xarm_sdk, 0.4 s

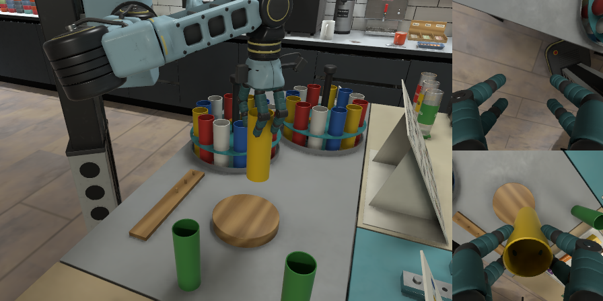R 288 -455 304, 0 -2 -100, 13 -99 2, 32, tips 19 -24 130, 19 24 130, -19 23 130, -19 -23 130. L 311 367 331, 0 0 -100, -35 -93 0, 55, tips 19 36 131, 19 -35 131, -19 -35 131, -19 35 131. Base. Camera 65 -1029 593, 22 84 -50, 97 -26 0
right.set_servo_cartesian([288.4, -455.0, 303.8, 179.0, 0.0, 7.5])
right.set_gripper_position(242)
right.move_thumb(18.9, -24.2, 130.2)
right.move_index(18.6, 23.9, 130.5)
right.move_middle(-18.6, 22.9, 130.3)
right.move_ring(-18.6, -22.7, 130.3)
left.set_servo_cartesian([310.8, 367.3, 331.1, -179.9, -0.2, -20.8])
left.set_gripper_position(415)
left.move_thumb(18.6, 35.6, 131.2)
left.move_index(18.6, -35.2, 131.4)
left.move_middle(-18.6, -35.3, 131.4)
left.move_ring(-18.6, 35.1, 130.8)
base.move(0.0, 0.0, 0.0)

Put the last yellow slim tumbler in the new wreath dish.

right.set_servo_cartesian([336.6, -332.7, 311.5, 179.9, 0.0, 15.8])
right.set_gripper_position(124)
right.move_thumb(18.3, -12.9, 127.2)
right.move_index(18.6, 2.9, 123.5)
right.move_middle(-18.6, 2.9, 122.8)
right.move_ring(-18.6, -2.0, 122.6)
left.set_servo_cartesian([311.0, 367.4, 331.1, -180.0, -0.2, -20.8])
left.move_thumb(18.6, 35.5, 131.2)
left.move_index(18.6, -35.1, 131.5)
left.move_middle(-18.6, -35.2, 131.5)
left.move_ring(-18.6, 35.3, 131.5)
base.move(0.1, -0.1, 0.0)
